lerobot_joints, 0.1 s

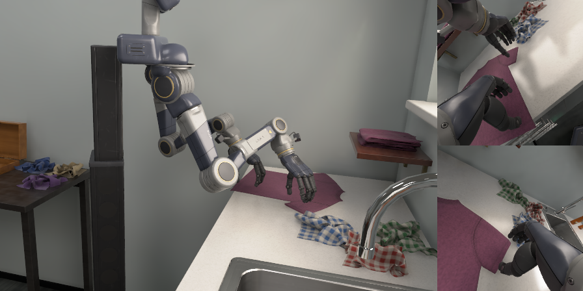R joints 38 36 -64 92 -5 -104 81, 510 -258 963, 0 0 -100, 51 -86 0, 60, tips 15 9 124, 21 85 125, 4 84 125, -12 85 122, -28 87 109. L joints -11 14 -38 103 -1 -78 16, 383 -82 952, 0 0 -100, -81 59 0, 60, tips 15 -10 124, 21 -84 126, 4 -84 125, -12 -85 122, -28 -87 109. Torso joints 696. Base. Camera -73 -1368 1442, 25 93 -25, 97 -24 5
{"right_j1.pos": 37.7, "right_j2.pos": 36.1, "right_j3.pos": -64.4, "right_j4.pos": 92.4, "right_j5.pos": -4.8, "right_j6.pos": -104.1, "right_j7.pos": 81.0, "right_grip.pos": 63, "right_thumb_x.pos": 14.8, "right_thumb_y.pos": 9.2, "right_thumb_z.pos": 124.4, "right_index_x.pos": 21.0, "right_index_y.pos": 84.6, "right_index_z.pos": 125.5, "right_middle_x.pos": 4.0, "right_middle_y.pos": 84.3, "right_middle_z.pos": 125.1, "right_ring_x.pos": -12.4, "right_ring_y.pos": 85.4, "right_ring_z.pos": 121.7, "right_little_x.pos": -27.6, "right_little_y.pos": 87.1, "right_little_z.pos": 109.2, "left_j1.pos": -11.3, "left_j2.pos": 13.9, "left_j3.pos": -38.4, "left_j4.pos": 103.0, "left_j5.pos": -1.0, "left_j6.pos": -78.1, "left_j7.pos": 15.6, "left_grip.pos": 62, "left_thumb_x.pos": 14.5, "left_thumb_y.pos": -9.7, "left_thumb_z.pos": 124.3, "left_index_x.pos": 21.0, "left_index_y.pos": -84.5, "left_index_z.pos": 125.5, "left_middle_x.pos": 4.1, "left_middle_y.pos": -84.1, "left_middle_z.pos": 124.9, "left_ring_x.pos": -12.4, "left_ring_y.pos": -85.1, "left_ring_z.pos": 121.7, "left_little_x.pos": -27.6, "left_little_y.pos": -87.2, "left_little_z.pos": 109.2, "t1.pos": 695.9, "forward.pos": 0.0, "left.pos": 0.0, "turn_left.pos": 0.0}

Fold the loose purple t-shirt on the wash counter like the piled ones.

{"right_j1.pos": 36.9, "right_j2.pos": 34.1, "right_j3.pos": -64.4, "right_j4.pos": 89.4, "right_j5.pos": -6.9, "right_j6.pos": -102.6, "right_j7.pos": 84.4, "right_grip.pos": 63, "right_thumb_x.pos": 14.5, "right_thumb_y.pos": 9.4, "right_thumb_z.pos": 124.3, "right_index_x.pos": 21.0, "right_index_y.pos": 84.7, "right_index_z.pos": 125.5, "right_middle_x.pos": 4.0, "right_middle_y.pos": 84.3, "right_middle_z.pos": 124.8, "right_ring_x.pos": -12.5, "right_ring_y.pos": 85.2, "right_ring_z.pos": 121.7, "right_little_x.pos": -27.9, "right_little_y.pos": 87.0, "right_little_z.pos": 108.8, "left_j1.pos": -11.4, "left_j2.pos": 12.3, "left_j3.pos": -38.8, "left_j4.pos": 101.8, "left_j5.pos": -2.1, "left_j6.pos": -75.6, "left_j7.pos": 15.9, "left_grip.pos": 62, "left_thumb_x.pos": 14.7, "left_thumb_y.pos": -9.4, "left_thumb_z.pos": 124.3, "left_index_x.pos": 20.9, "left_index_y.pos": -84.4, "left_index_z.pos": 125.8, "left_middle_x.pos": 4.1, "left_middle_y.pos": -84.2, "left_middle_z.pos": 124.8, "left_ring_x.pos": -12.5, "left_ring_y.pos": -84.9, "left_ring_z.pos": 121.7, "left_little_x.pos": -28.0, "left_little_y.pos": -87.0, "left_little_z.pos": 108.8, "t1.pos": 695.9, "forward.pos": 0.0, "left.pos": 0.1, "turn_left.pos": 0.0}
